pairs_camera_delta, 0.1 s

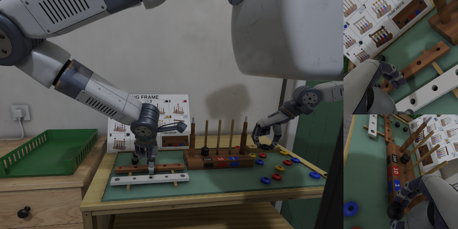R 359 119 714, -2 97 25, -93 -11 35, 25, tips 15 25 124, 24 67 126, 6 65 125, -10 41 57, -21 41 52. L -71 178 643, -2 97 25, 12 25 -96, 46, tips 15 -16 124, 24 -77 125, 7 -77 125, -10 -40 66, -22 -39 60. Base. Camera 411, 2 -97 -25

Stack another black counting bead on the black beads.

R: position x=-50 y=-26 z=-7 rotation rx=+0.0 ry=+1.5 rz=+0.4 grip=-15 thumb thumb_x=+2 thumb_y=+13 thumb_z=-3 index index_x=-1 index_y=-7 index_z=-2 middle middle_x=+0 middle_y=-4 middle_z=-2 ring ring_x=-1 ring_y=+1 ring_z=-1 little little_x=+0 little_y=+0 little_z=+0 | L: position x=+0 y=+0 z=+0 grip=+1 thumb thumb_x=+0 thumb_y=+0 thumb_z=+0 index index_x=+0 index_y=-1 index_z=+0 middle middle_x=+0 middle_y=+0 middle_z=+0 ring ring_x=+0 ring_y=+0 ring_z=+0 little little_x=+0 little_y=+0 little_z=+0
